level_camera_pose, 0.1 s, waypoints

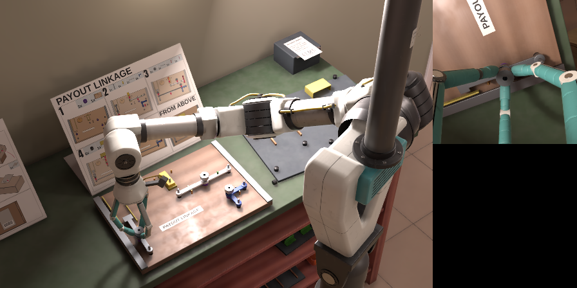R -259 1338 1063, 0 100 0, -34 0 -94, 19, tips 0 -16 199, 14 9 199, -13 8 199. Base. Camera 1395, -3 70 72, 100 4 0
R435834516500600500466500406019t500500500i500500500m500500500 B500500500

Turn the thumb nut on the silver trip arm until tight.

R435834516500600500435500424005t500509497i488490495m512492495 B500499500
